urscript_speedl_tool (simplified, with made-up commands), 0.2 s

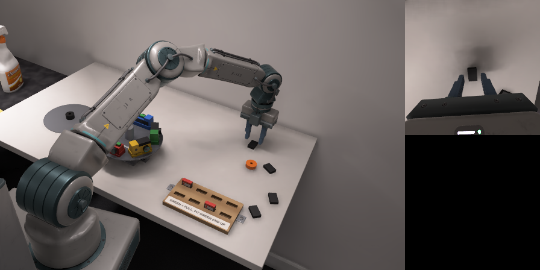R 235 724 949, 0 100 0, 86 0 -51, 39. Camera 759, 5 61 79, 100 -8 0

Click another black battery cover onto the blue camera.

speedl(in_tool([0.001, 0.001, 0.070, 0.00, 0.00, 0.00]), a=5)
rq_move(165)
